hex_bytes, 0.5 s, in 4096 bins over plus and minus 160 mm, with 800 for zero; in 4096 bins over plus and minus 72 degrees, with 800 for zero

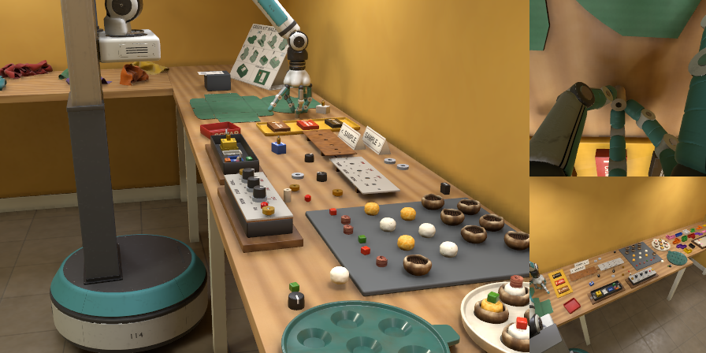R 118 495 2217, 0 100 0, 77 0 -64, 15, tips 0 -15 148, 112 -36 130, 9 13 148, -9 12 148, -113 -37 128. Base. Camera 528, 0 32 95, 100 1 0

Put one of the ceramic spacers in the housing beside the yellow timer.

71082D650808806885FFF8008327E179A81885E7E57DD7ED8097F47EB86E821860800800800
